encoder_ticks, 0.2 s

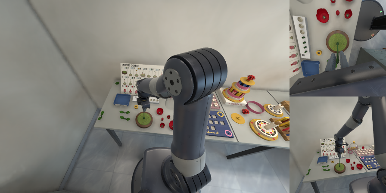R joints -31 30 100 0 50 98, 400 204 181, 0 0 -100, -93 -37 0, 16. Torso joints 538. Base. Head 6 50. Camera 17 162 779, 63 6 -77, 10 -100 0
1698,2390,3182,2052,2618,3169,16,538,0,0,2048,2113,2621

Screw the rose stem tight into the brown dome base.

1698,2390,3181,2052,2621,2879,16,538,0,0,2048,2113,2621
